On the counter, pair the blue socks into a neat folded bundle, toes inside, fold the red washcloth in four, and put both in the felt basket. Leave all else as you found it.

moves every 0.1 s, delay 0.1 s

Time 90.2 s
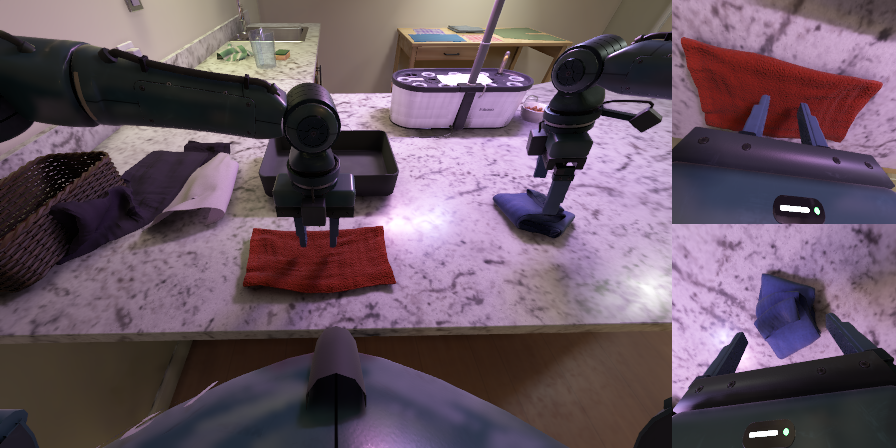C546 R601579348521597491462500407110e614515283 L494586323500600501600500499039e422516306 E500546

hold
hold
R501508499 L501501497500499500500
R502516497 L502503494500498500500
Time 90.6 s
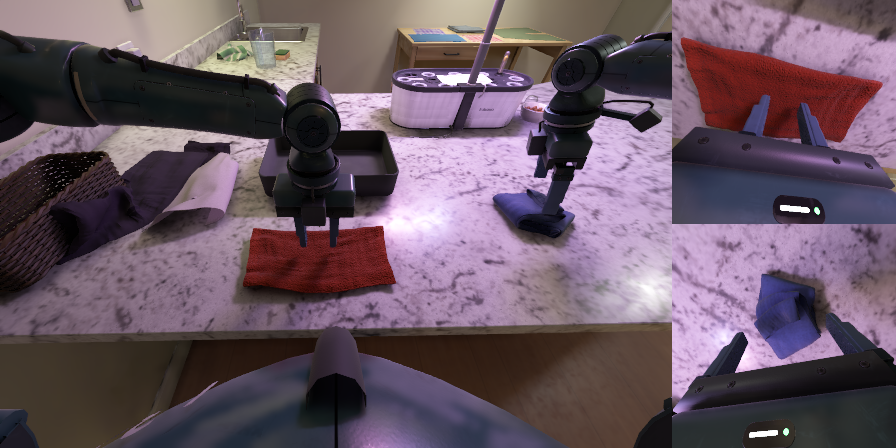C546 R601579348521597491461500408110e614515283 L494586323500600501600500500039e422516306 E500546

R503521497 L502504492
R502519498e505513499 L502503493500498500500
R501512498e504511500 L501502495
hold
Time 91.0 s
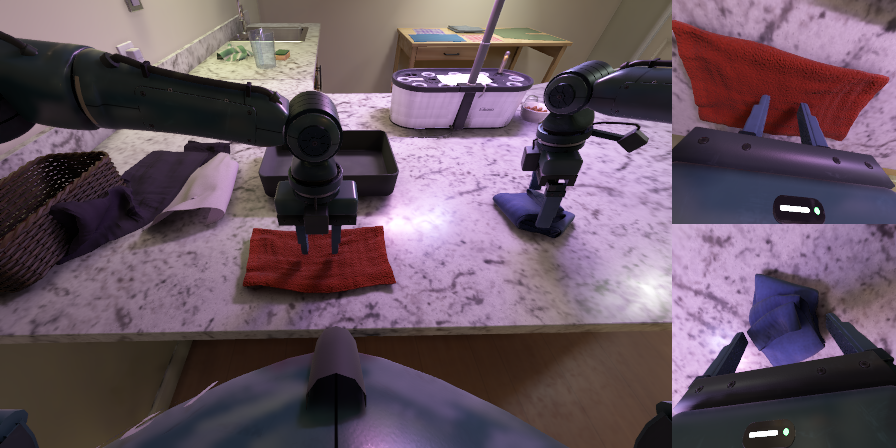C546 R602587347521597491461500408110e616519283 L495588320500600501600500503039e422516307 E500546

hold
hold
R500501500 L500501501
R500507500 L500505501
R500514500 L500510500
